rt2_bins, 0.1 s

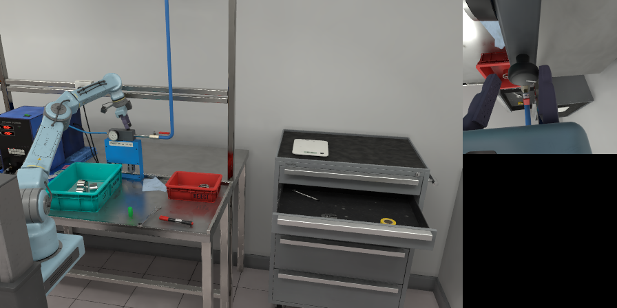R 733 -70 354, 14 -25 -96, 96 27 8, 50. Base. Camera -1007 -864 899, 92 16 -35, 17 -98 1

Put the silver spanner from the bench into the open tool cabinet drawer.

0 122 125 135 127 128 132 80 128 128 128
